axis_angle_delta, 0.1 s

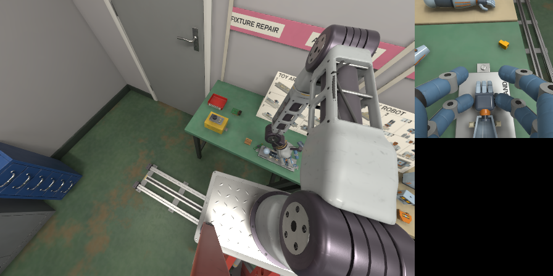R 464 -190 803, -14 -73 -67, -98 19 0, 34, tips 18 -25 147, 18 25 147, -18 21 145, -18 -21 145. Base. Camera 102 208 1573, 42 13 -90, 29 -96 0

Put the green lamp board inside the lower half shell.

position: 0.0 0.0 0.0; gripper: 3.4; thumb: 0.0 0.0 0.0; index: 0.0 0.1 0.0; middle: 0.0 0.4 0.2; ring: 0.0 -0.4 0.2
base: 0.0 0.0 0.0
